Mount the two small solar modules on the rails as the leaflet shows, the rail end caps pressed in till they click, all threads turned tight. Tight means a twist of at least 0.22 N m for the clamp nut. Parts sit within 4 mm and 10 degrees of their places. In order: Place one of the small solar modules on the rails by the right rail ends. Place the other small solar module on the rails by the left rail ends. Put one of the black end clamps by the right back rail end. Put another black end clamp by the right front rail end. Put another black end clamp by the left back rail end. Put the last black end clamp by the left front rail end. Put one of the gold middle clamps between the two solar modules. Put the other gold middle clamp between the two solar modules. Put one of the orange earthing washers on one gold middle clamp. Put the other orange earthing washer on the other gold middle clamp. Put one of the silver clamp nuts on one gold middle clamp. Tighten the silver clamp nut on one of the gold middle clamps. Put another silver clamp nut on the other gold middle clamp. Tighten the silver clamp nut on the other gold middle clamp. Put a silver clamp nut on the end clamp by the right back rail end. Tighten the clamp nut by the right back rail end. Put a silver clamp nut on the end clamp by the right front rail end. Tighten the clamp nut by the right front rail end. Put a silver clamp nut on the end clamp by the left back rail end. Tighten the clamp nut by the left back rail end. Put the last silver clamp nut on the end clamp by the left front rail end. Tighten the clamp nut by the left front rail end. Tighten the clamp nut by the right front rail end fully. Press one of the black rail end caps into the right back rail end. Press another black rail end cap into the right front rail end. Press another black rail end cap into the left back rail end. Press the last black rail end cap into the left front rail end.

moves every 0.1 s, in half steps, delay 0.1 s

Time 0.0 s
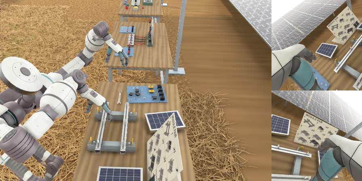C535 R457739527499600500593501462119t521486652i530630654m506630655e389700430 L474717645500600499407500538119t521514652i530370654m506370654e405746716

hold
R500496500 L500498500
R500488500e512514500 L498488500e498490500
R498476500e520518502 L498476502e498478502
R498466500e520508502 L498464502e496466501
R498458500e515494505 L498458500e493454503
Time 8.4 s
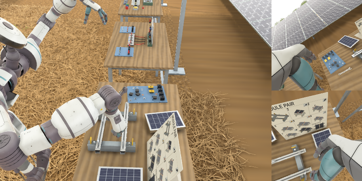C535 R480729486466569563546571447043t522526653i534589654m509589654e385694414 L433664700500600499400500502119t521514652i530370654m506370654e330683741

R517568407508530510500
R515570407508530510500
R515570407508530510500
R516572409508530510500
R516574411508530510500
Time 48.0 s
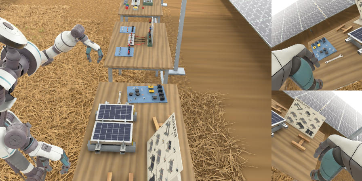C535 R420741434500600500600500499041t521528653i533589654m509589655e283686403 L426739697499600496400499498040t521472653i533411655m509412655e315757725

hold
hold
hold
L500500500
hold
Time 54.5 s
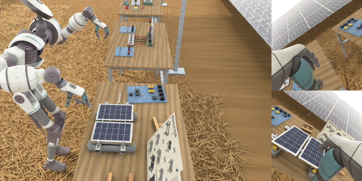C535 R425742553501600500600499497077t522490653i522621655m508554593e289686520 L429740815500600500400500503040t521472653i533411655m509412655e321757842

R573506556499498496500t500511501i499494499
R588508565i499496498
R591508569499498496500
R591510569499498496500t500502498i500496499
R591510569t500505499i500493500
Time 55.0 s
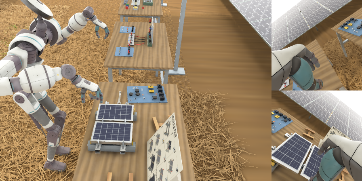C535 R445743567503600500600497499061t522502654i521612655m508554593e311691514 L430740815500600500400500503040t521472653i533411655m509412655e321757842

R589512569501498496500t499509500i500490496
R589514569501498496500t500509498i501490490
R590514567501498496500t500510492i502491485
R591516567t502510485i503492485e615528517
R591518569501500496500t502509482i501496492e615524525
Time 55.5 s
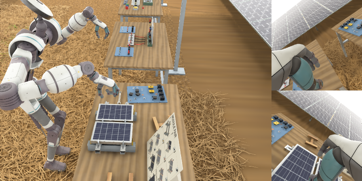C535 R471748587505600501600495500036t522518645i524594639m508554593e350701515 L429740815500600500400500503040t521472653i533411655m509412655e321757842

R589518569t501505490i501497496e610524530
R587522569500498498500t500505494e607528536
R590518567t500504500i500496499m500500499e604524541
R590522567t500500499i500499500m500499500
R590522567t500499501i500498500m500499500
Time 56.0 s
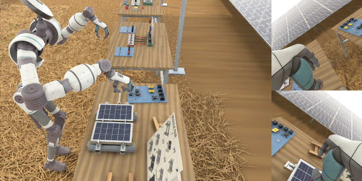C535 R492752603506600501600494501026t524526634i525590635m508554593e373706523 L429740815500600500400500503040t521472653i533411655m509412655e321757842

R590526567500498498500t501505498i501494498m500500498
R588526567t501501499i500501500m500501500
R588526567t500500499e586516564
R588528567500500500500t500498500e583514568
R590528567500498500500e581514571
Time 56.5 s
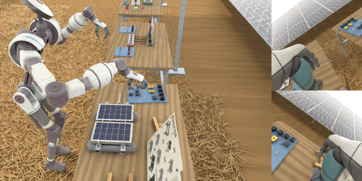C535 R515759620505600501600494502026t524526633i525590635m508555593e398713538 L429740815500600500400500503040t521472653i533411655m509412655e321757842

R590532565500498500500e578518577
R590530565500498500500e573516580
R588530565e570514586
R588532565500500500500e567512591
R588530565500498500500e566510597
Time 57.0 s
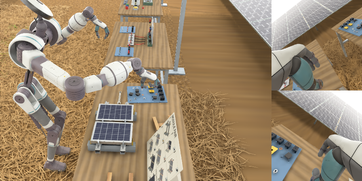C535 R538767638503600502600497504026t524526633i525590635m508555593e419716560 L429740815500600500400500503040t521472653i533411655m509412655e321757842

R588534565498498502500e562510605
R588538563498498502500e559510610
R585540560498498502500e552508615
R576546554e543510611
R556554541
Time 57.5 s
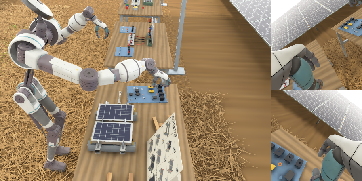C535 R562777656499600501600501506026t524526633i525590635m508555593e438719594 L430740815500600500400500502040t521472653i533411655m509412655e321757842

R537560523498500498500
R517564507
R506560499
R501548494
R501532496
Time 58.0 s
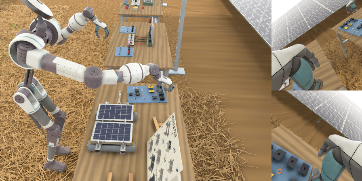C535 R567791660500600500600500506026t524526633i525590635m508555593e439724605 L429740815500600500400500503040t521472653i533411655m509412655e321757842

R500514498
R500504500500500500500
R500500500
hold
hold
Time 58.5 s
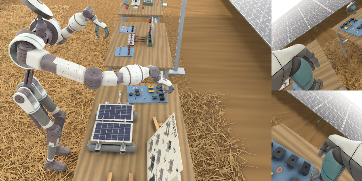C535 R567794660500600500600500506026t524526633i525590635m508555593e439727605 L429740815500600500400500503040t521472653i533411655m509412655e321757842

hold
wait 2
R495502505
R490502512500498500500
R487504516500496500500
R489504516
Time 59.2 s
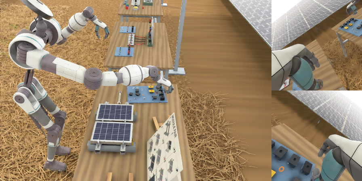C535 R566794662500600500600500507026t524526633i525590635m508555593e439727604 L429740815500600500400500503040t521472653i533411655m509412655e321757842

R492504511
hold
hold
hold
R500508498e502496502
R502518500e501500504
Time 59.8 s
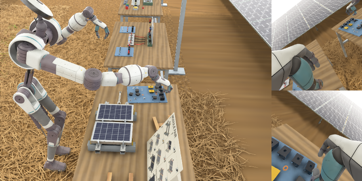C535 R565795663500600500600500507026t524526633i525590635m508555593e438728604 L429740815500600500400500503040t521472653i533411655m509412655e321757842

R502530500
R500540500
R502534498
R502526500
R500524500
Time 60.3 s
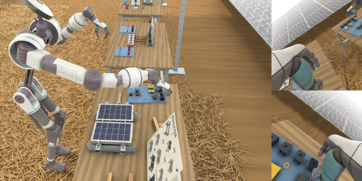C535 R565804663500600500600500508026t524526633i525590635m508555593e438731607 L430740815500600500400500503040t521472653i533411655m509412655e321757842

R498524500
R500520500
R500514500
hold
R500502500
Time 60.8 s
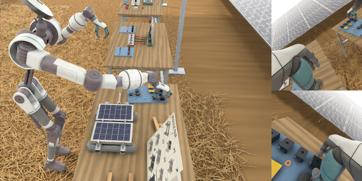C535 R565808663500600500600500507026t524526633i525590635m508555593e438733608 L430740815500600500400500503040t521472653i533411655m509412655e321757842

Rt500502500i500498500
R500500500t500505500i501495500
hold
Rt500504500i501495500
Ri500495500
Rt500497500i499500500
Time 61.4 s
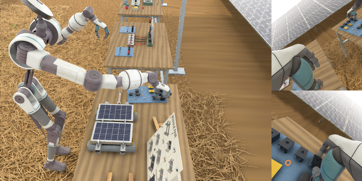C535 R565808663500600500600500507019t524531633i526585635m508555593e438733608 L429740815500600500400500503040t521472653i533411655m509412655e321757842

Rt500500499i500498499m500500499
Rt501505498i501495498m500499496
Rt500507498i501493497
Rm500500496
Rt500508498i501492498m500500496
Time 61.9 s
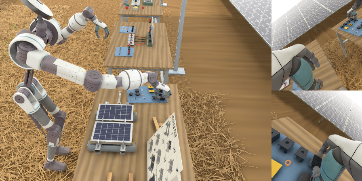C535 R565808663500600500600500507017t524531633i526583634m508554589e438733608 L429740815500600500400500503040t521472653i533411655m509412655e321757842

Rm500500496
Rm500500496
Rm500500496
R500494500
R500486500i502491497m500500496
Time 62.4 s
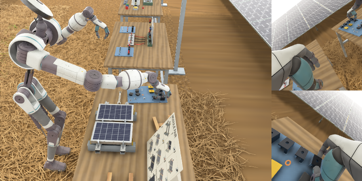C535 R565808663500600500600500507016t524532633i526583635m508554583e438733608 L429740815500600500400500503040t521472653i533411655m509412655e321757842

R500472500
R498462498
R494458489i501491497m500502499
R489460474e495478459
R477464449e486480432
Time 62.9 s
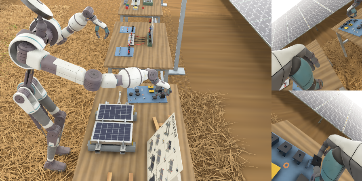C535 R564801662500600500600500507017t524532633i526583635m508555579e438730604 L429740815500600500400500503040t521472653i533411655m509412655e321757842

R467466425500502500500e474484410
R457474409e464492398
R453476400502502502500e458492397
R451476398502502502500e453490400
R453476400e450488406
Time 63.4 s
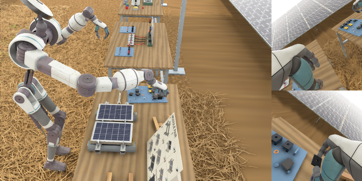C535 R554792640501600500600499506017t524532633i526583635m508556579e428726577 L429740815500600500400500503040t521472653i533411655m509412655e321757842

R453476400500502502500e449486412
R451476398e446486415
R453474398500502502500e444484419
R453474398e441484424
R453476400502502500500e440482428
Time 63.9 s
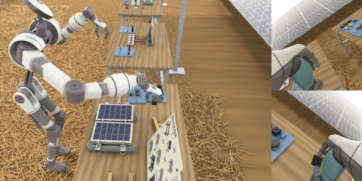C535 R543786617501600499600499504017t524532633i526583635m508556579e416723558 L429740815500600500400500503040t521472653i533411655m509412655e321758842

R453474398502504500500
R451478400
R453476400500502502500
R453474400
R453476400500502502500e436476448
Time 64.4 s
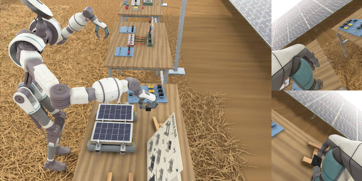C535 R530779588501600500600499502017t524532633i526583635m508556579e396718538 L429740815500600500400500503040t521472653i533411655m509412655e320757842

R453476400e438474452
R453474400500502500500e435474454
R451480400500502500500
R451484398
R453486400502502502500
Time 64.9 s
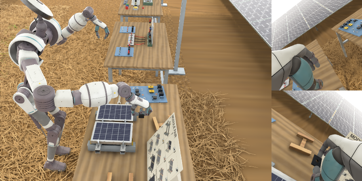C535 R517773562501600500600499500017t524532633i526583635m508556579e379713526 L429740815500600500400500503040t521472653i533411655m509412655e321758842

R453492398500504502500
R453498398
R451498398500502500500e441482475
R451500398e445480478
R451502398500502500500
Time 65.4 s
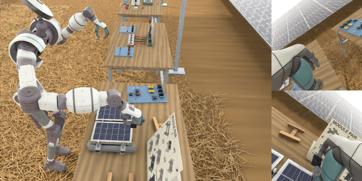C535 R506772538500600500600500498017t524532633i526583635m508556579e366710521 L429740815500600500400500503040t521472653i533411655m509412655e321758842

R454506404
R460510416500502502500
R472522440
R484530463500502500500
R493532484
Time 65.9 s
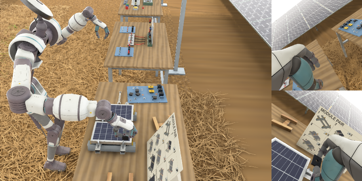C535 R494775514500600500600500497017t524532633i526583635m508556579e355708517 L429740815500600500400500503040t521472653i533411655m509412655e321758842

R499522494
R500512500
hold
Rt501507498
hold
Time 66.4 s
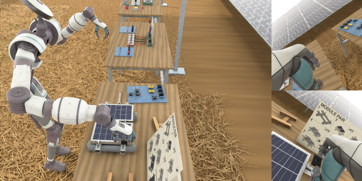C535 R494779513500600500600500496017t524532633i526583635m508556579e355708517 L429740815500600500400500503040t521472653i533411655m509412655e321757842

hold
hold
R499504504
R497508508
R494512511
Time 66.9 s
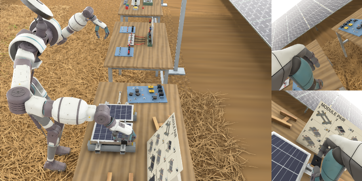C535 R493780514500600500600500496017t524532633i526583635m508556579e355708517 L429740815500600500400500503040t521472653i533411655m509412655e321757842

R492512511500498500500
R494512511
R494510509
R497506506
hold
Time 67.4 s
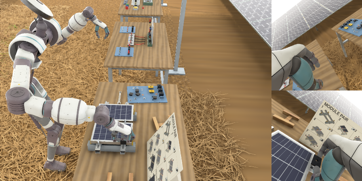C535 R492783516500600500600500497017t524532633i526583635m508556579e354709517 L429740815500600500400500503040t521472653i533411655m509412655e321757842

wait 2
R500502500
R500502502
R500504502
R500506500500498500500
R500512500
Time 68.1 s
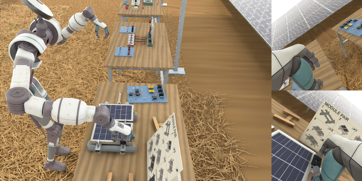C535 R492783516500600500600500497017t524532633i526583635m508556579e354709517 L429740815500600500400500503040t521472653i533411655m509412655e321757842

R500514500
R500518500
R500518500
R500518500
R500512500
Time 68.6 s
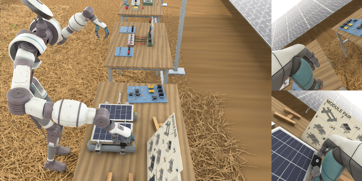C535 R492788516500600500600500498017t524532633i526583635m508556579e354710517 L429740815500600500400500503040t521472653i533411655m509412655e321757842

R500510500
hold
hold
Rt501505498i501494497
Rt500502499i500498499
Rt500499500i500500501
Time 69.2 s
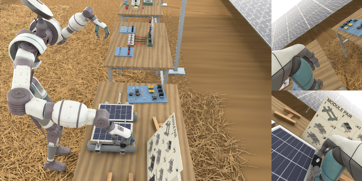C535 R492789516500600500600500498017t525532633i526583635m508556579e355710517 L429740815500600500400500503040t521472653i533411655m509412655e321757842

Ri500500501
Rt500499500i500501500
Rt500499500
Rt500496500i500503499
Rt499493500i499507499m500499504
Rm500498509
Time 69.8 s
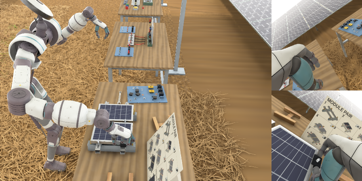C535 R492789516500600500600500498023t525528633i525587635m508556579e355711517 L429740815500600500400500503040t521472653i533411655m509412655e321757842

Rt500499500i500503500m500498509
Rm500500507
R500498500m500500505
R500494502i500499500m500500504
R502484502
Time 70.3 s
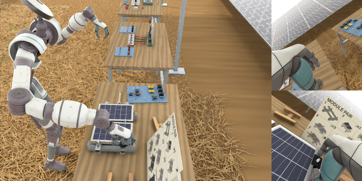C535 R492789516500600500600500498027t524526633i525591635m508554591e355710517 L429740815500600500400500503040t521472653i533411655m509412655e321757842

R503470507
R509450520
R514438535e504484501
R524440557e520486504
R533452575500498500500
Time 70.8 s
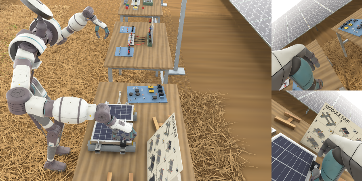C535 R494780520500600500600500498026t524526633i525590635m508554592e355708517 L429740815500600500400500503040t521472653i533411655m509412655e321757842

R542476593
R547488598500498500500
R547498602
R545498602500498500500e559510523
R544500604e560510525
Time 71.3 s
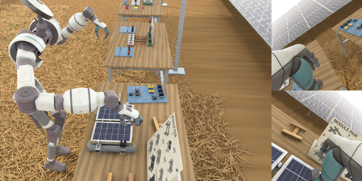C535 R505773546500600500600500500026t524526633i525590635m508554593e369711522 L430740815500600500400500503040t521472653i533411655m509412655e321757842

R546502604500498500500e564512530
R546508604500498500500e563516532
R547508602
R545518602500498500500
R547516602
